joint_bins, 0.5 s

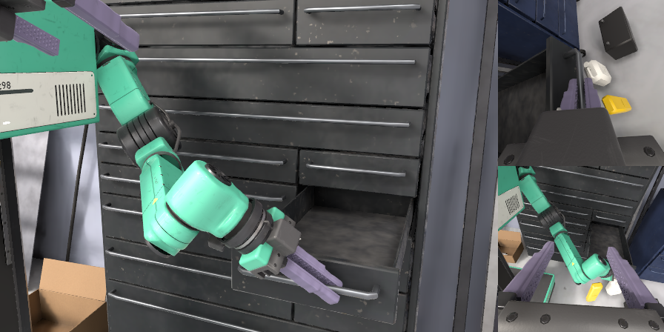R joints 37 58 -9 83 -48 103 -70, 398 -205 367, -7 94 -33, 99 10 5, 80. L joints 43 -14 -63 46 -19 -82 48, 602 14 43, 64 43 -64, 0 -83 -55, 10. Torso joints 584. Camera 720 -565 351, -38 90 -22, 92 39 1

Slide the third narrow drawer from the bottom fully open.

129 128 127 129 127 127 129 255 127 130 128 130 128 128 128 75 128
